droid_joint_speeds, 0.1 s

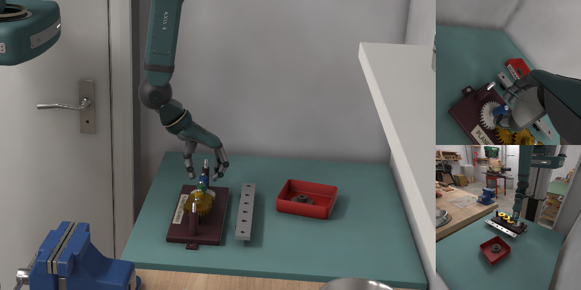R joints -12 70 117 -44 0, 489 103 77, 0 0 -100, 98 20 0, 35, tips 16 21 125, 21 71 126, 4 71 125. Torso joints 936. Camera 639 -1455 775, -7 93 -37, 100 9 3

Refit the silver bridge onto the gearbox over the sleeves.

[0.26, -0.22, -0.18, 0.37, 0.04, 0.51, 0.000, 0.000, 0.000, 0.000, 0.000, 0.000, 0.000, 0.000, 0.000, 0.000]
